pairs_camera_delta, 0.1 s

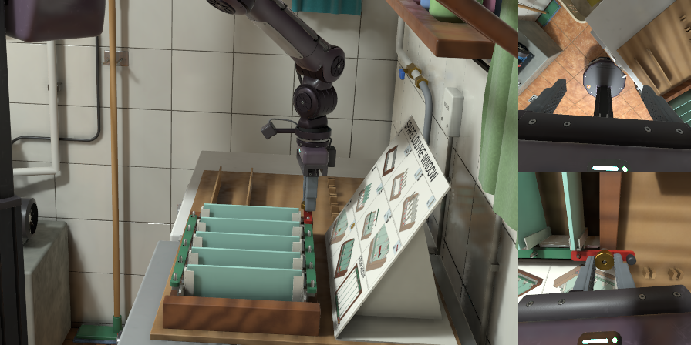R 100 58 1637, -3 95 32, -7 -32 94, 26. L -150 -468 1975, -4 95 32, 68 26 -69, 110. Base. Camera 669, 4 -95 -32

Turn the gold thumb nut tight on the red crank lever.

R: position x=-2 y=+1 z=+2 rotation rx=-1.0 ry=+25.4 rz=+8.9 grip=-26 | L: position x=+0 y=+0 z=+0 rotation rx=-0.1 ry=+0.0 rz=+0.0 | base forward=+0 left=+0 turn_left=+0.0
